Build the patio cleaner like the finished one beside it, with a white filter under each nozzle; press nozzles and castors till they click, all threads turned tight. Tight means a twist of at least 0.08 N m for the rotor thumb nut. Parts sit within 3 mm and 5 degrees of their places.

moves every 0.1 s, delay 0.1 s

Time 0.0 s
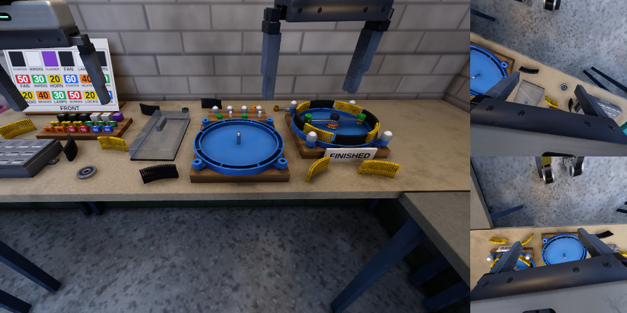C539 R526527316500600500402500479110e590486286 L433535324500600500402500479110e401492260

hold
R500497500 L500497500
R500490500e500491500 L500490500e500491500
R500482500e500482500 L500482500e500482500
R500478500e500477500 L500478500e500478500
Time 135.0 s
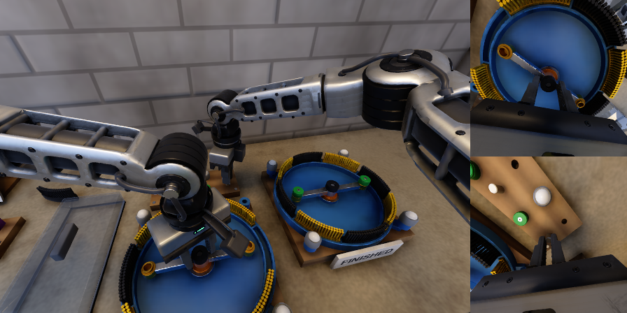C539 R495602349500600500529500596011e555526316 L485594292500600500428500430035e414524285

L500500500500439500500
L500500500500439500500e502496500
L500500500500439500500
L500500500500440500500
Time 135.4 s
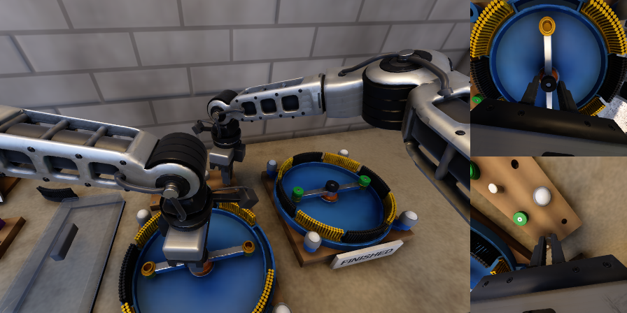C539 R495602349500600500529500596011e555526316 L484594292500600500509500400035e414523285

L500500500500440500500
L500500500500439500500e503496500
L500500500500439500500
L500500500500440500500
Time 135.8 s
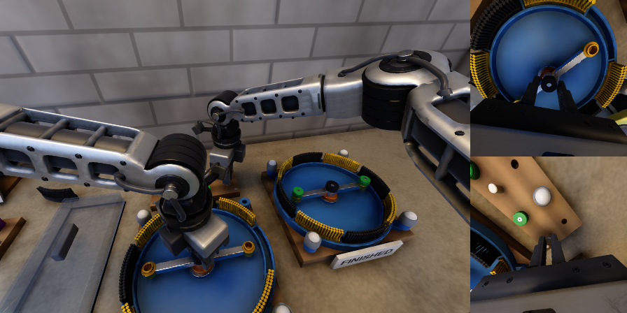C539 R495603349500600500529500596011e555526316 L485594292501600500583499444035e415522285

L500500500500440500500
L500500500500439501500e503494500
L500500500500439500500
L500500500500440500500
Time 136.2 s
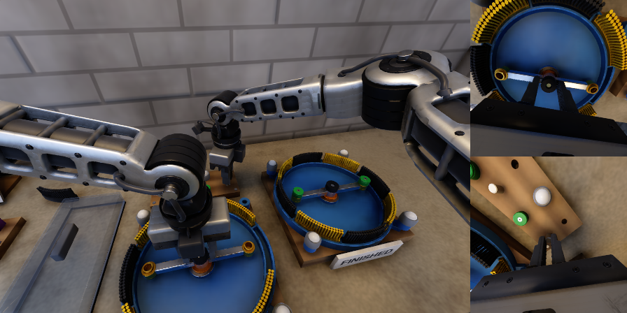C539 R495603349500600500529500596011e555526316 L484594292500600500596500528035e415520285

L500500500500440500500
L500500500500440500500e504494500
L500500500500453500488
L500500500500476500500
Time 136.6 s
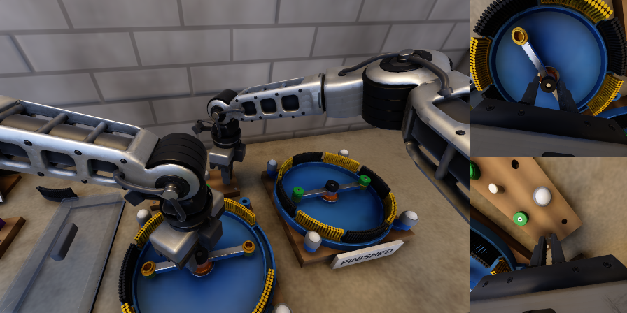C539 R495602349500600500529500596011e555526316 L484594292500600500539500592035e416518284

hold
hold
L500500500500512500500
L500500500500534500500
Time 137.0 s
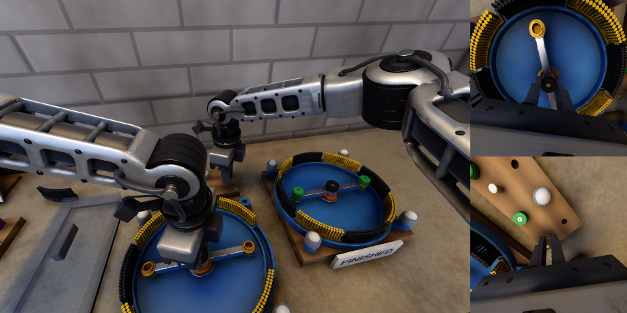C539 R495602349500600500529500596011e555526316 L484594292500600500519500598028e416518284

L500500500500550500500
L500500500500555500500
L500500500500556500500
L500500499500557500500e500501500
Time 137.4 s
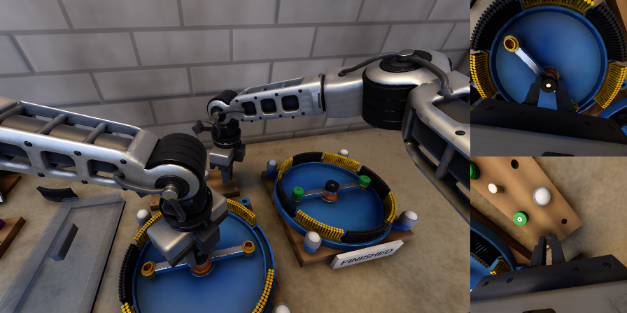C539 R495602349500600500529500596011e555526316 L484594292500600500572499569028e415519284

L500500499500557500500
L500500499500556500500
L500500499500556500500
L499500499500556500500
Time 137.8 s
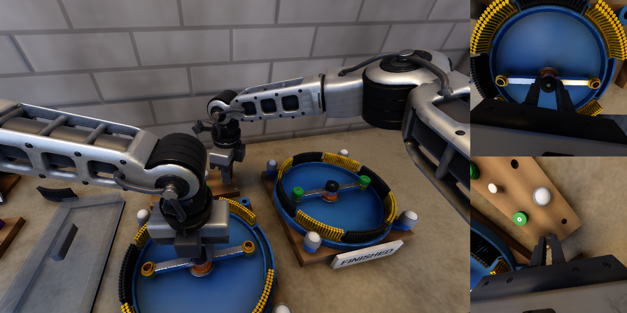C539 R495602349500600500529500596011e555526316 L485594292501600500600499493028e415521285

L499500499500556501500
L499500499500556501500
L499500499500557500500e501501500
L499500500500557500500
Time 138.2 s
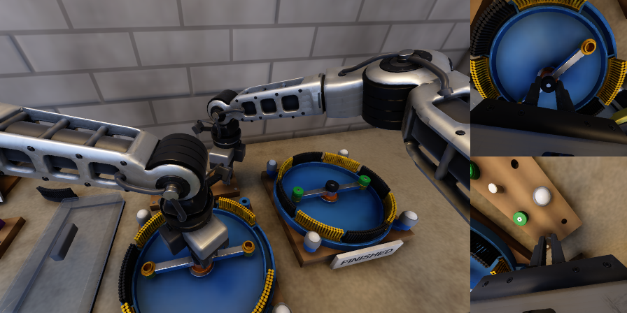C539 R495602349500600500529500596011e555526316 L485594292500600500563500422028e415523285

L499500500500556500500
L499500500500556500500
L499500500500556501500
L499500500500556501500e499498500
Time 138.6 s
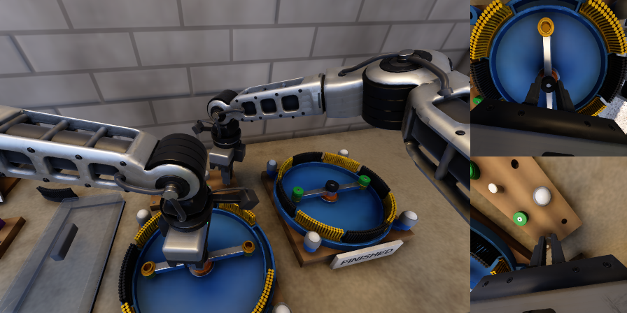C539 R495602349500600500529500596011e555526316 L485594292501600500485500401028e414524285

L499500500500556500500
L499500501500556500500
L499500501500557500500
L499500501500557500500
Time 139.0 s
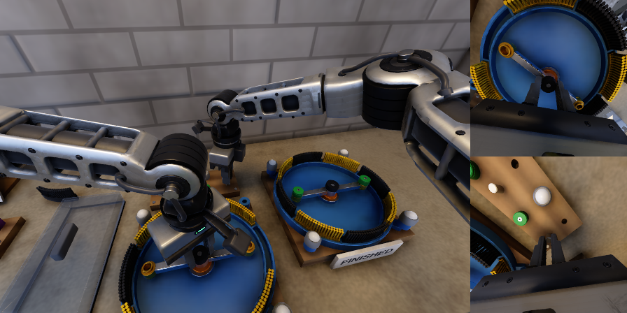C539 R495602349500600500529500596011e555526316 L485594292500600500418500443028e414524285

L500500500500557500500
L500500499500557500500e500499500
L500500499500545500500
L500500499500523500500
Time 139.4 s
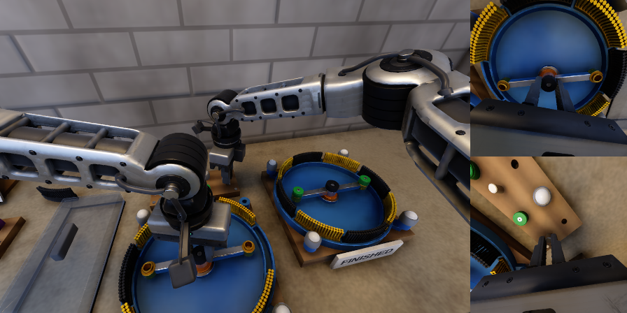C539 R495602349500600500529500596011e555526316 L485594292500600500402500521028e414525285

hold
L500500500500502500500
hold
hold
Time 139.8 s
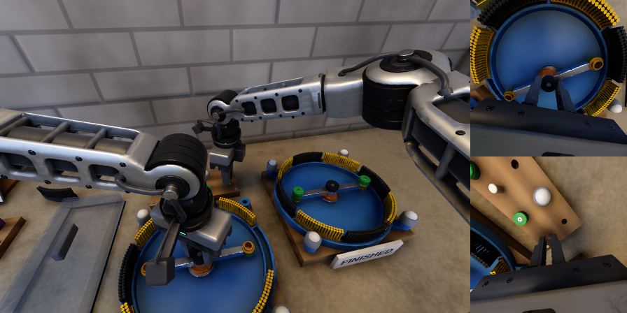C539 R495602349500600500529500596011e555526316 L485594292500600500408500539029e414525285

L500500500500501500511
hold
hold
hold
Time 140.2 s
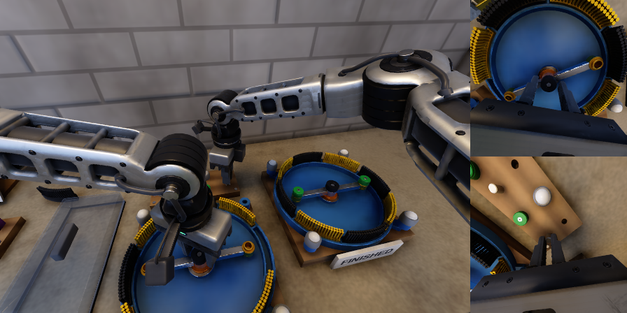C539 R495602349500600500529500596011e555526316 L485594292500600500408500540040e414525285

R500496500 L500496500
R500489500 L500488500
R501475497 L494481501500497500484
R502458490 L484480502500493500500
